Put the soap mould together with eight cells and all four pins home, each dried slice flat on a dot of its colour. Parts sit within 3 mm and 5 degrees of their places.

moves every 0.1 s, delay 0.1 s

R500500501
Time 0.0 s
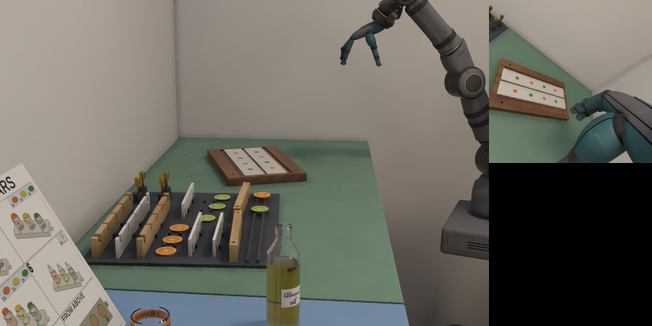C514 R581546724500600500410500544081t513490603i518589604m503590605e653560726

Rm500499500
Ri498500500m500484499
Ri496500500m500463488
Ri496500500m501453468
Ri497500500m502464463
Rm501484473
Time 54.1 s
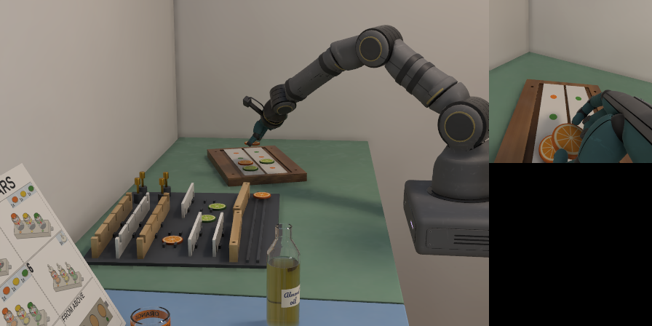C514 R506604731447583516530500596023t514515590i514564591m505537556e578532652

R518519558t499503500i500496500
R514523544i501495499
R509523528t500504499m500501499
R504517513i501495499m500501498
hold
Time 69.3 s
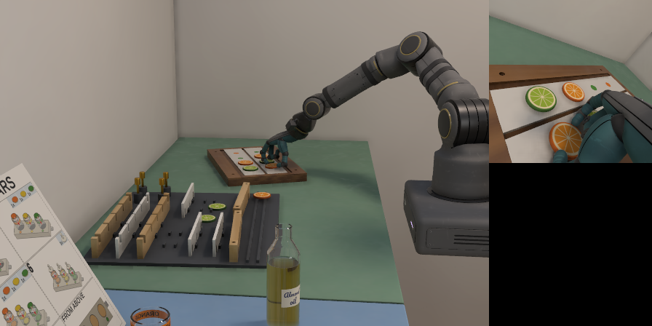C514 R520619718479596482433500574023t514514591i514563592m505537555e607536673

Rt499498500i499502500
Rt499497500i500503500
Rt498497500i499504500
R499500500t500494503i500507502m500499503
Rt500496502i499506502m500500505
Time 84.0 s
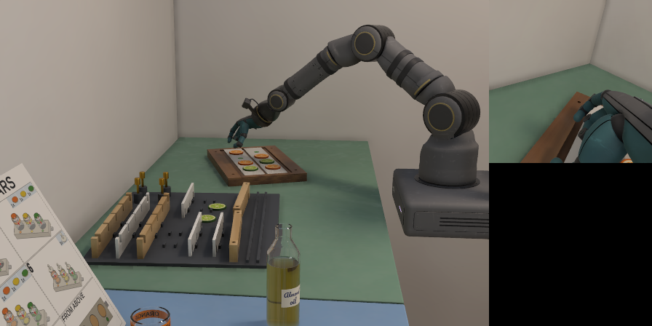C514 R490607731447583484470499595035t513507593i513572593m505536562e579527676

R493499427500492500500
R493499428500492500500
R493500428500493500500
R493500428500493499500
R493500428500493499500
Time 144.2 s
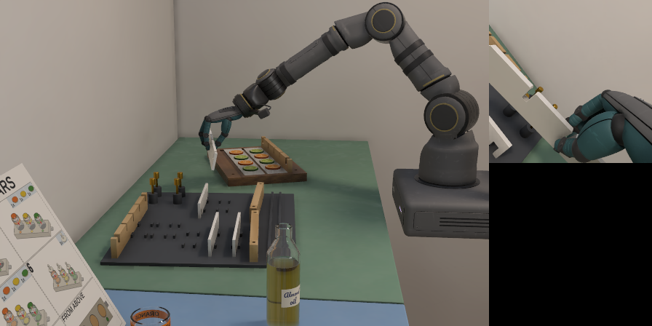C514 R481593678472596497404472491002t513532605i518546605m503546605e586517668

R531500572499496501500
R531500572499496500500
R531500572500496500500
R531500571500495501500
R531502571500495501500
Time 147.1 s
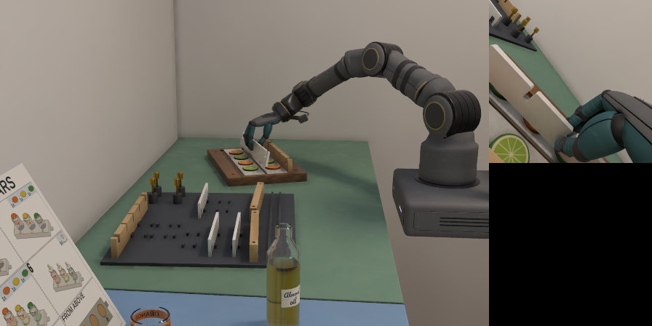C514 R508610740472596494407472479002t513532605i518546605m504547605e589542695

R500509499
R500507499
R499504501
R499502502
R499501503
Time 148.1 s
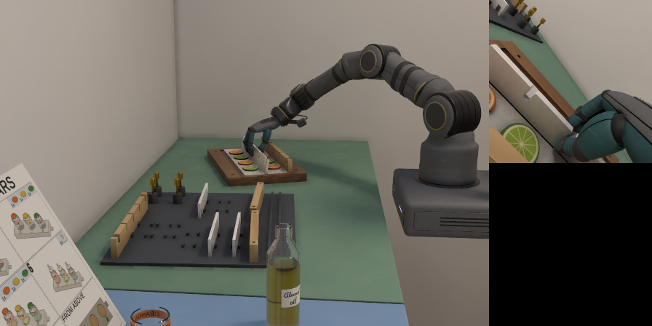C514 R508614741476597496405476479002t513532605i518546605m504547605e588543695

R500501499501500494500
R497502499502500491500
R495502498502500490500
R495502498503500490500
R496501498502500492500
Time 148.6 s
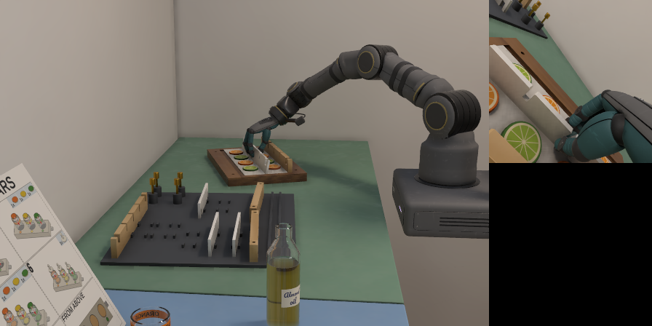C514 R508614740485599498404484479002t513532605i518546605m504547605e584543693

R497501499502500494500
hold
hold
R500501500
hold
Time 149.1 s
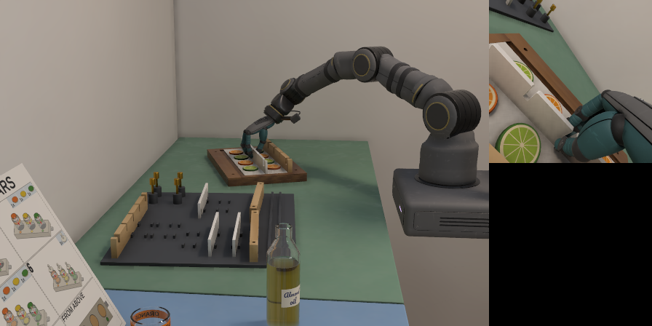C514 R507615740491600500403491478002t513532605i518546605m504547605e582544692

hold
Rt501509497i499495498m500497499
Rt500503499i500498499m500499499
Rt500499500i500501500m500501500
Rt500499500i500501500
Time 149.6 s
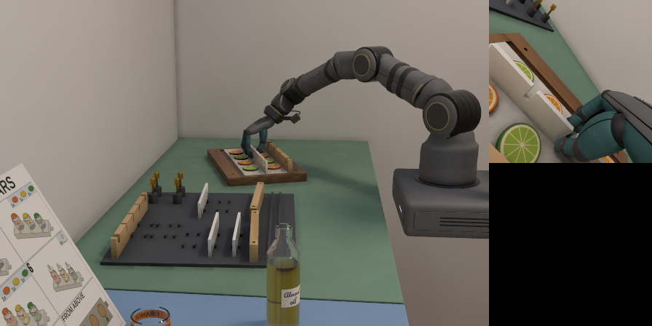C514 R507615740491600500403491478003t513531605i518547605m504547605e582544692

Rt500498500i500502500m500502500
Rt500498500i500503500m500503500
Rt500494500i500506500m500506500
hold
Rt500496500
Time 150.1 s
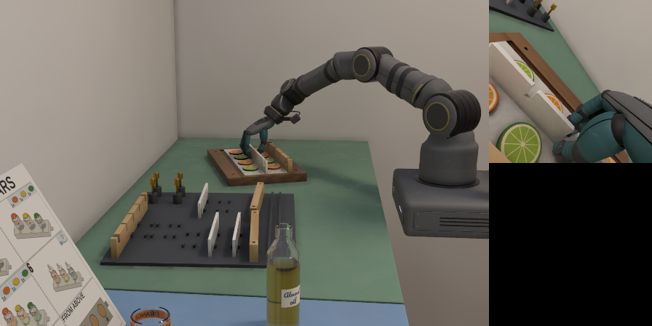C514 R507615740491600500403491478014t513526605i518553605m504553605e582544692

Ri500501500
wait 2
R500489500
R499476499
R495461493
R489452484t500498500i500502500m499502500
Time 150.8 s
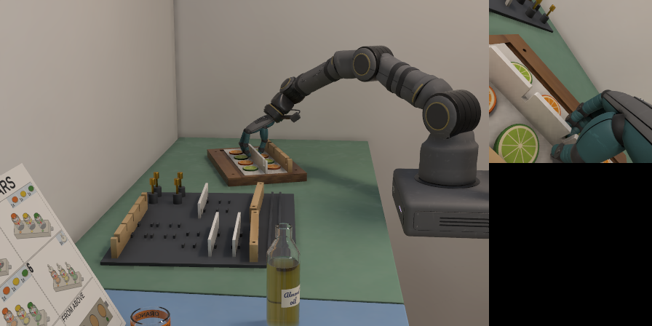C514 R507611740491600500403491478017t513525605i518554605m504554605e583541691

R478456470499502501500t500497500i500503500
R469466457499503502500m500502500
R462479447499505503500
R459487442499506503500
R457493440499507503500
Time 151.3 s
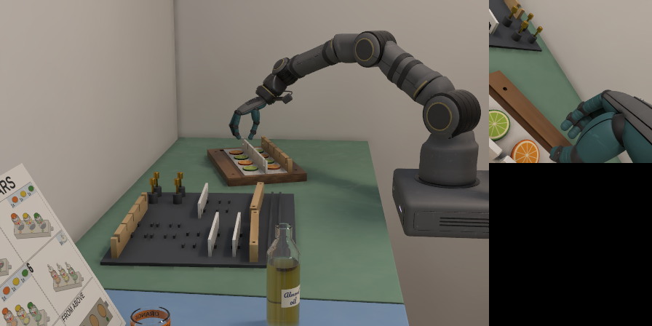C514 R497597727489599500402489482022t513522605i518557606m504556605e581531681

R457496439499506503500e486486468
R456498439499506503500
R457499439500506504500
R457500439500506504500
R457500439500505504500
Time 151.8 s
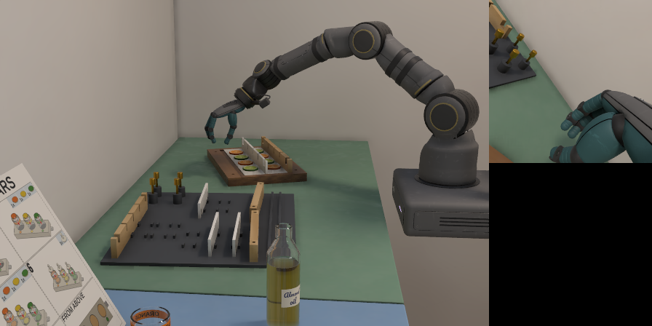C514 R481596703485599500402485490022t513522605i518557606m504556605e575527670

R456499439500505503500
R456500439500505503500
R456500440499506504500
R457501439499506504500
R457501440499508505500
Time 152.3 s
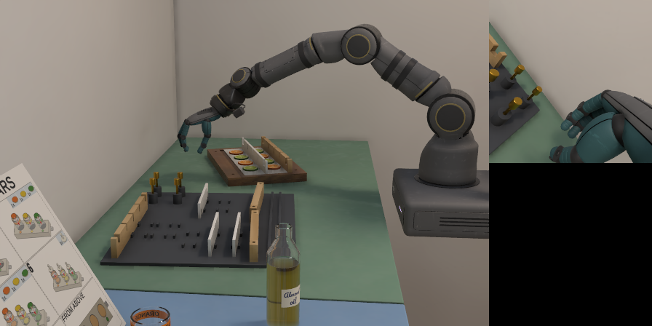C514 R464596680481598500402481498022t513522605i518557606m504556605e567530657

R457503440500508505500
R459507443500507504500
R462511447
R471515459
R481516471500500501500
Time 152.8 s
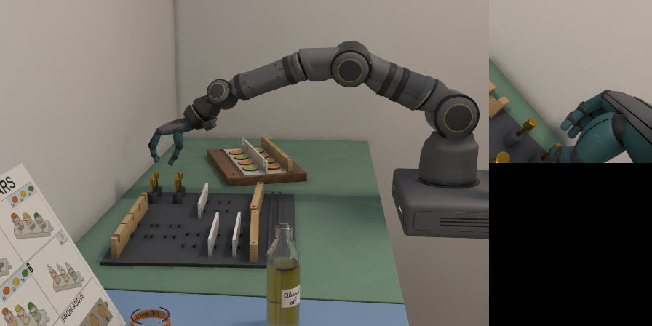C514 R448599658477597502403477506022t513522605i518557606m504556605e559544642

R490513485
hold
hold
R500500500
hold
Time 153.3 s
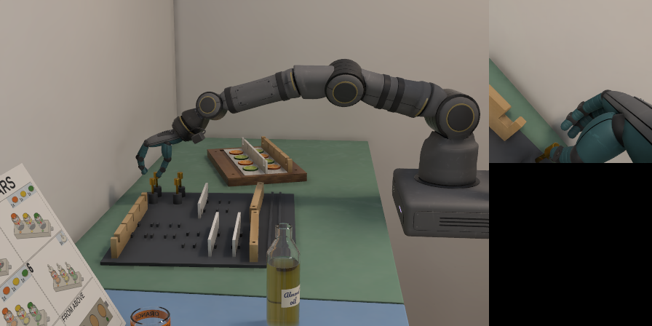C514 R444603652476597502403476506022t513522605i518557606m504556605e557548641

hold
hold
hold
R501499502
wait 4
B500503500
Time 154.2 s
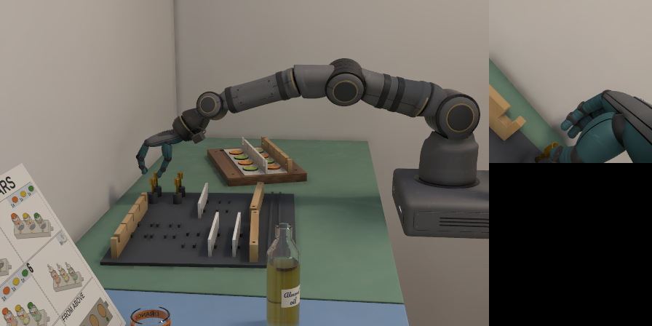C514 R444603652476597502403476506022t513522605i518557606m504556605e557548641

B499514500
B498529501
B497544501
B496554501
B495561501
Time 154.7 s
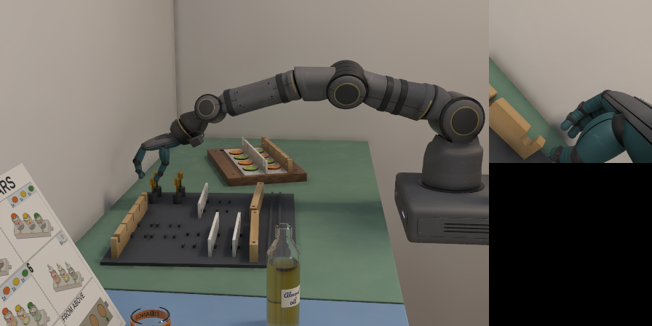C514 R443603637476597501403476506022t513522605i518557606m504556605e556548625

B495564501
B495563501
B496556501
B497546501
B498532500
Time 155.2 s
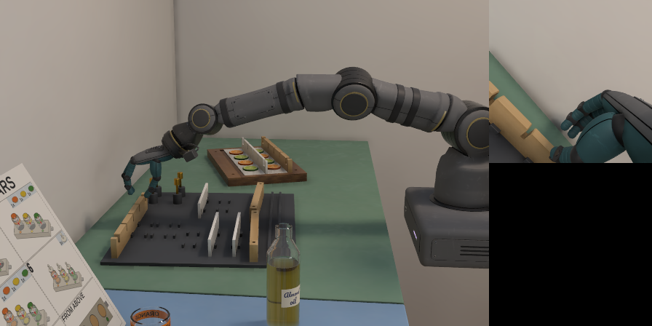C514 R442603606476597502403476505022t513522605i518557606m504556605e555548596

B499516500
B503504500
B509500500
B512500500
hold
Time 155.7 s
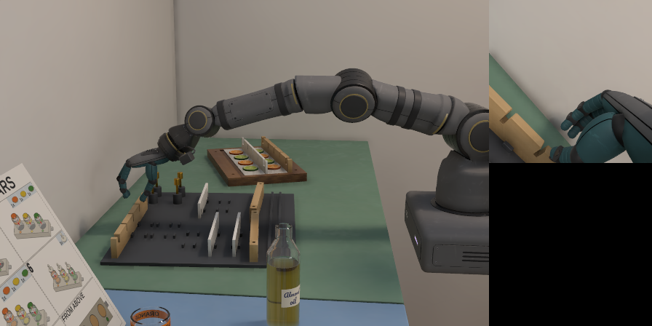C514 R439603603476597501403476506022t513522605i518557606m504556605e552548592

hold
hold
hold
hold
hold
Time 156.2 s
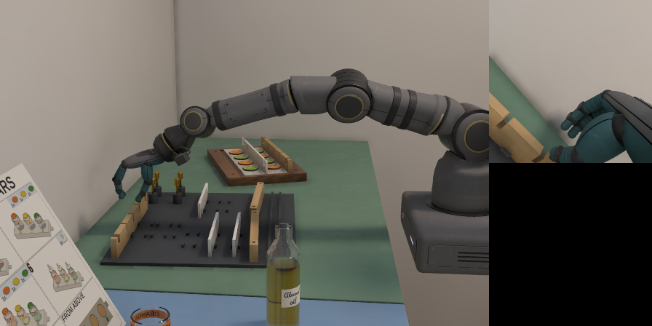C514 R439603603476597502403476506022t513522605i518557606m504556605e551548592

hold
R500509501
R500519502
R501525503
R501525503
R501523502
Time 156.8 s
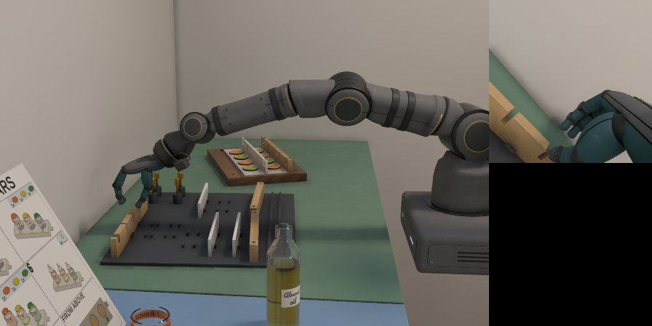C514 R439608604476597502403476506022t513522605i518557606m504556605e551551593

R500521500
R500521500
R500518500
R500513501
hold
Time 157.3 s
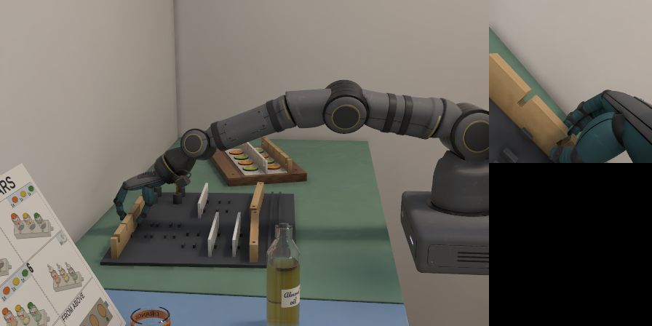C514 R439616604476597502403476506022t513522605i518557606m504556605e550555594

hold
Rt500504500i500496500m500497500
Rt500507500i500494500m500495500
Ri500494500m500495500
Rt500506500i500494500m500494500
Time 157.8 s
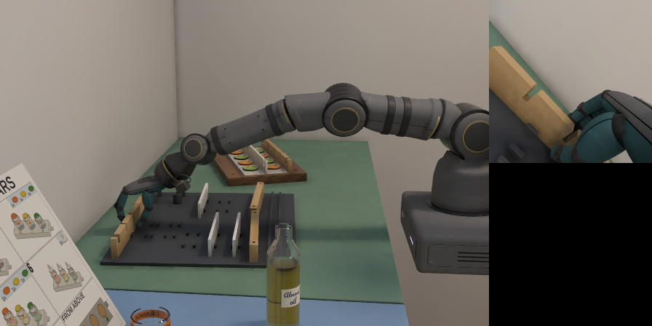C514 R439617604476597502403476506014t513526605i518553606m504553606e550555594

Rt500506500i500494500m500494500
Rt500501499i500498499m500499499
Rt500507497i499496498m500499498
Rt501512495i499493497m500497498
Rt501516495i499491497
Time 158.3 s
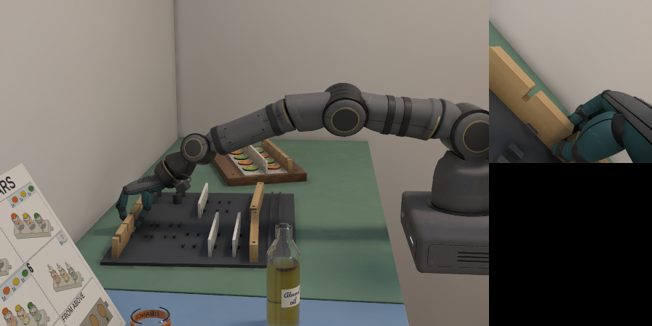C514 R439617604476597502403476506009t513528605i518550605m504550605e550555594

Rm500496499
Rt502513495
Rm500495498
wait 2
R501493500
R501486500
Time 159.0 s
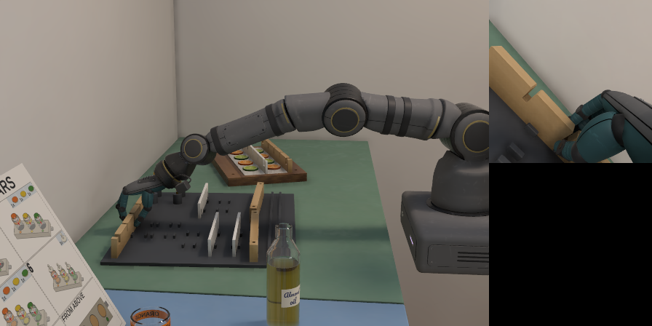C514 R439617604476597502403476506008t513529604i517549606m504550605e550555594

R500473500
R501461501
R503448504
R507439509
R517443524500498501500
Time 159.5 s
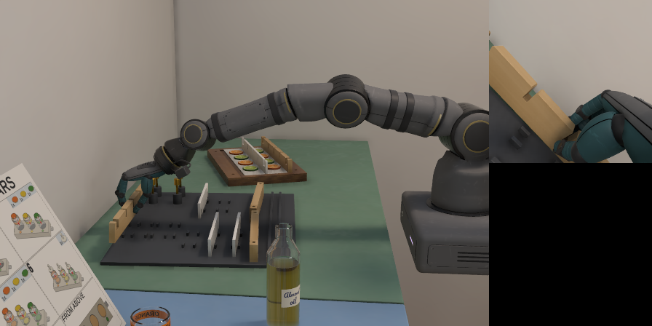C514 R439605604476597502403476506008t513529604i517549606m503550605e552547593

R529455539500496501500
R539470552499494502500
R545481557499491502500t500513496m500496498
R547489559499490503500
R547493560500490503500e535475552
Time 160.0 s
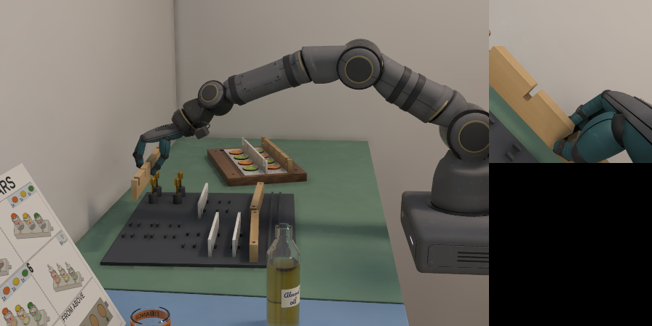C514 R451591620474597499403474500008t513529604i517549605m503549605e562529608

R547496561500490503500
R547499561500490503500
R547502562499489503500
R547504562499488503500
R545507560499490503500
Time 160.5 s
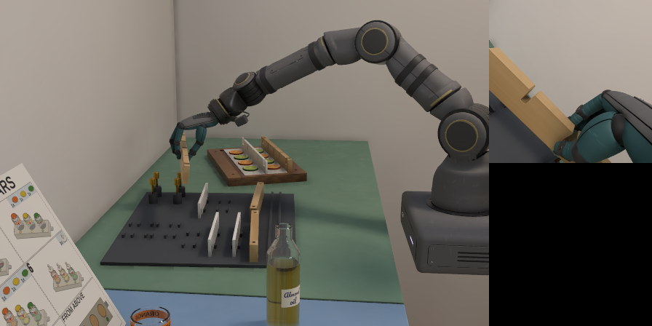C514 R468590643470595496406470487008t512529604i517549605m503550605e575524626

R541511555
R532515543
R521517529
R512514515
R505508507
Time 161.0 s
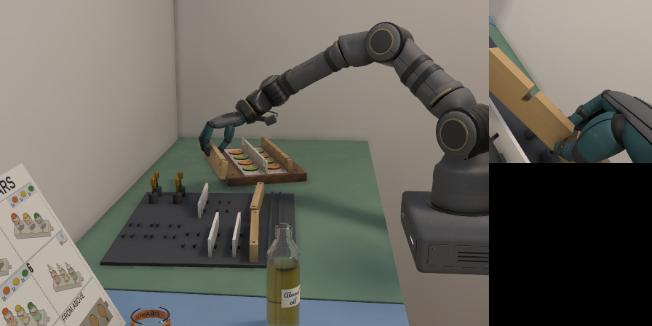C514 R482595661468595493408467480008t512529604i517549605m503550605e580528635

hold
hold
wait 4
R500499499
hold
hold
